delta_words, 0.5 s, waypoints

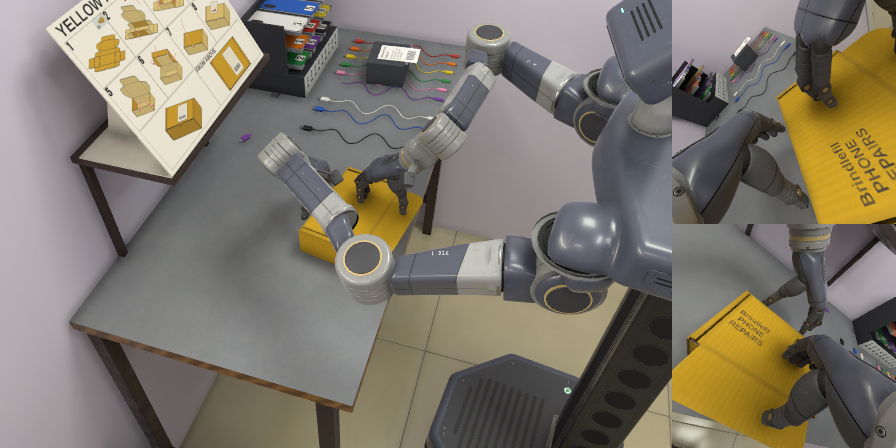R 83 918 931, 2 100 -1, -89 2 46, 81, tips 15 -1 124, 21 95 125, 4 95 125, -12 95 122, -28 94 107. L -63 935 968, -3 100 2, -42 0 -91, 95, tips 15 9 124, 21 -100 126, 4 -102 125, -12 -102 121, -27 -99 105. Base. Camera 1005, -1 73 69, 100 2 0

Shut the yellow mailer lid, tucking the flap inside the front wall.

R right 1 down 5 tipaway 0 close 1t500500500m500501500r500500500l499502499 L right 4 down 1 near 1 tipaway 0 close 1t500500500i500499500m500500500r500501500l499497498 B500500500
